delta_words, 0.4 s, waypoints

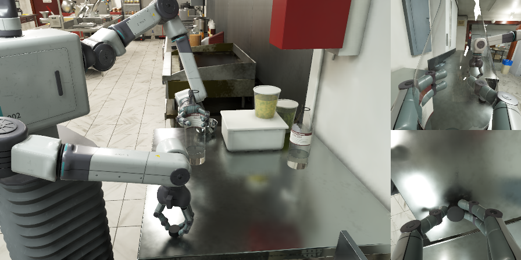R -63 620 674, 0 100 0, 97 0 -23, 21, tips 0 -22 144, 12 12 145, -12 20 146. L 1 447 1026, 22 4 -97, -97 0 -22, 36, tips 0 29 143, 12 -24 144, -12 -24 144. Camera 648, 0 42 91, 100 1 0

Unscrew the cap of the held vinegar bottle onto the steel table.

R down 11 near 1 tipaway 0 close 15t500520493i500493498m500476489 L right 1 down 17 away 6 tipaway 0 close 16t500471489i500511498m500517496
